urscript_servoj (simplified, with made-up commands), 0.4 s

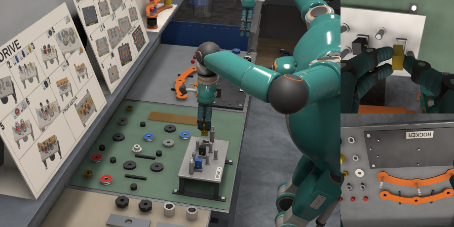R joints 82 92 -37 126 -63 106 150, 321 -296 253, 0 0 -100, -1 100 0, 126, tips 0 -75 146, 12 74 147, -12 74 147. L joints 89 93 -69 120 -76 88 -40, 384 328 158, 0 1 -100, 4 -100 -1, 9, tips 0 14 145, 12 -12 146, -12 -12 146. Torso joints 472. Base. Camera 216 1522 919, 20 -83 -52, -97 -23 0
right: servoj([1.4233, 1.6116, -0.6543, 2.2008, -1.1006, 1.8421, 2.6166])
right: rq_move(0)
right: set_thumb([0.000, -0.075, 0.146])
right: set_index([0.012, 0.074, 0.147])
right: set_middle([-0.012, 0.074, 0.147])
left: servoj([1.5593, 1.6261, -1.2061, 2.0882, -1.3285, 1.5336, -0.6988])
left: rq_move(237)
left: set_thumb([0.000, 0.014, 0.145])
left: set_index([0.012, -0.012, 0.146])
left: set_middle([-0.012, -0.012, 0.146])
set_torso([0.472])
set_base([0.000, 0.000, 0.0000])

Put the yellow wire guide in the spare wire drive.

right: servoj([1.4231, 1.6126, -0.6539, 2.2009, -1.1006, 1.8415, 2.6157])
left: servoj([1.5200, 1.6166, -1.2178, 2.1207, -1.3586, 1.4871, -0.7128])
left: rq_move(255)
left: set_thumb([0.000, 0.004, 0.141])
left: set_index([0.012, -0.003, 0.143])
left: set_middle([-0.012, -0.003, 0.142])
set_base([0.000, 0.000, 0.0001])
